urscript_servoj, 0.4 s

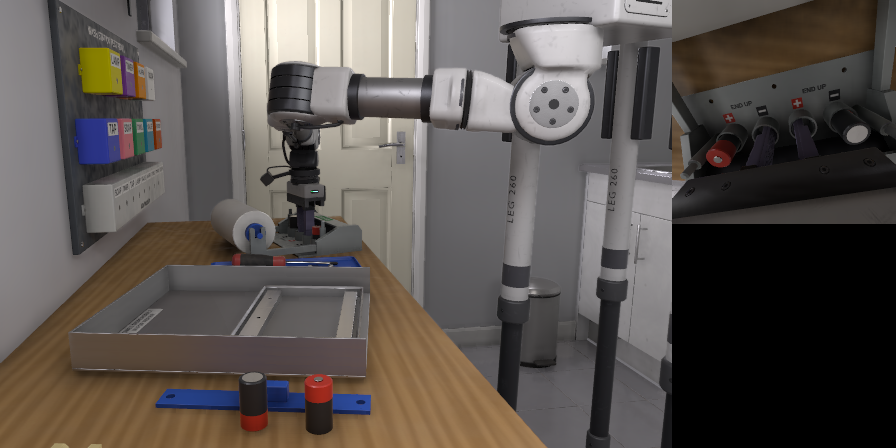R joints 37 94 103 85 84 78 -119, 356 -565 19, 0 0 -100, -3 -100 0, 26. Torso joints 675. Base. Camera 861 565 278, -45 -87 -19, -89 46 -1
servoj([0.6450, 1.6491, 1.7954, 1.4810, 1.4671, 1.3539, -2.0732])
rq_move(194)
set_torso([0.675])
set_base([0.000, 0.000, 0.0000])

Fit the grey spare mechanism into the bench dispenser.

servoj([0.6353, 1.7021, 1.7494, 1.4922, 1.4203, 1.4039, -2.0750])
rq_move(255)
